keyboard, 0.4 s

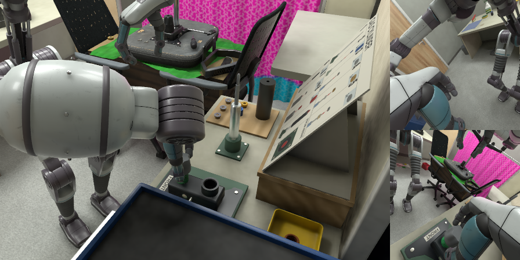R -38 522 537, 2 100 1, 5 -1 100, 58, tips 22 19 153, 30 98 155, 5 95 155. L -140 359 791, 0 100 0, 88 0 48, 57, tips 21 -19 153, 30 -97 155, 6 -97 154. Base. Camera 637, -1 62 78, 100 1 0

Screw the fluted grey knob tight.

R> f2 k1 q48 z6 index 0 -4 0
